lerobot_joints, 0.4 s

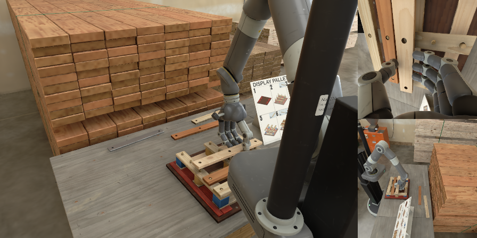R joints -2 32 1 121 -19 51 -25, 436 7 104, -28 -7 -96, 90 32 -29, 34, tips 0 -60 177, 30 -2 168, 0 -3 167, -30 -3 168. Torso joints 855. Base. Camera -364 429 701, 85 -20 -48, -23 -97 0
{"j1.pos": -2.2, "j2.pos": 31.8, "j3.pos": 1.2, "j4.pos": 120.6, "j5.pos": -18.7, "j6.pos": 51.5, "j7.pos": -25.2, "grip.pos": 22, "thumb_x.pos": 0.0, "thumb_y.pos": -59.7, "thumb_z.pos": 177.5, "index_x.pos": 30.3, "index_y.pos": -2.5, "index_z.pos": 167.5, "middle_x.pos": 0.0, "middle_y.pos": -2.5, "middle_z.pos": 167.2, "ring_x.pos": -30.3, "ring_y.pos": -2.8, "ring_z.pos": 167.5, "t1.pos": 855.1, "forward.pos": 0.0, "left.pos": 0.0, "turn_left.pos": 0.0}

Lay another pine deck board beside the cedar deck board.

{"j1.pos": -2.4, "j2.pos": 32.4, "j3.pos": 0.9, "j4.pos": 121.4, "j5.pos": -18.0, "j6.pos": 48.7, "j7.pos": -23.5, "grip.pos": 12, "thumb_x.pos": 0.0, "thumb_y.pos": -42.6, "thumb_z.pos": 177.3, "index_x.pos": 30.3, "index_y.pos": -8.9, "index_z.pos": 164.1, "middle_x.pos": 0.0, "middle_y.pos": -9.1, "middle_z.pos": 163.5, "ring_x.pos": -30.3, "ring_y.pos": -9.2, "ring_z.pos": 164.3, "t1.pos": 855.1, "forward.pos": -0.2, "left.pos": 0.0, "turn_left.pos": 0.0}
